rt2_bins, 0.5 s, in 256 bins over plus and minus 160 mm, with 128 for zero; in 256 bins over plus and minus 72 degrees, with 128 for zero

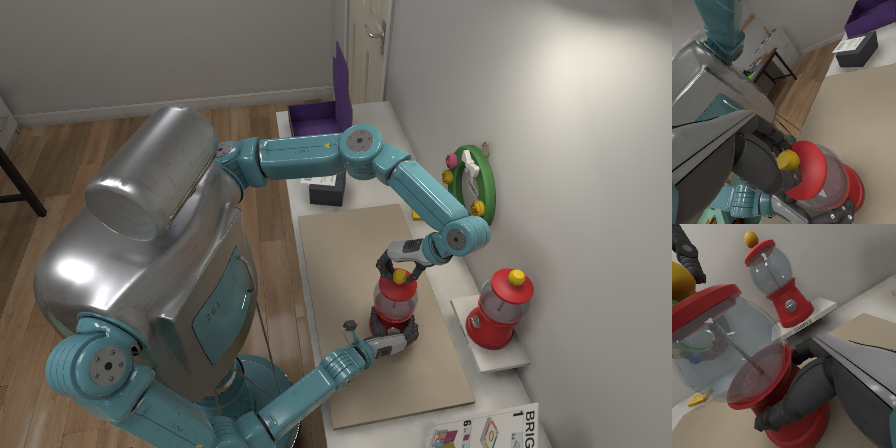R 481 170 82, -10 95 -31, 99 7 -13, 81, tips 16 -1 125, 22 93 127, 5 99 126. L 480 180 249, 0 0 -100, 100 -7 0, 29, tips 15 -25 124, 21 -69 125, 4 -69 125. Base. Camera 499 -402 1051, -19 64 -75, 96 29 0

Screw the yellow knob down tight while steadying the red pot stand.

0 128 128 128 128 128 128 78 128 128 128 128 128 128 128 128 128 128 128 128 129 128 224 166 128 130 128 127 126 128 128 126 128 128 128 128
